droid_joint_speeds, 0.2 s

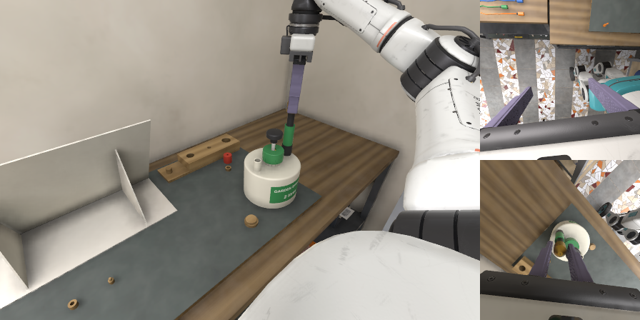R joints 145 76 -123 68 94 -114 143, 376 -605 275, 0 1 -100, -45 89 1, 34. L joints 20 120 26 117 -39 112 -140, 230 340 371, 0 0 -100, 0 -100 0, 128. Torso joints 379. Base. Head -51 35. Camera 125 -69 505, 51 -64 -57, -78 -62 0

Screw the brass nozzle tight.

[-0.16, 0.00, 0.20, -0.03, -0.05, -0.05, -2.12, 0.74, 0.00, 0.00, 0.00, 0.00, 0.00, 0.00, 0.00, 0.00, 0.000, 0.000, 0.000, 0.00, 0.00, 0.00]
